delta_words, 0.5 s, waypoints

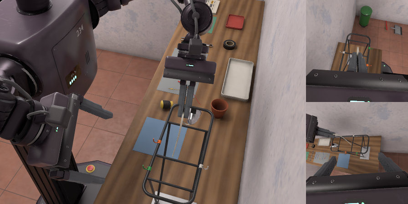R -96 456 322, 64 73 22, -7 34 -94, 110. L 69 527 464, -13 77 -63, -98 0 21, 2. Camera 948, 0 73 69, 100 0 0

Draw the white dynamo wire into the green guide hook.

R right 0 tipaway 0 L left 61 up 3 near 9 cw 20 open 1
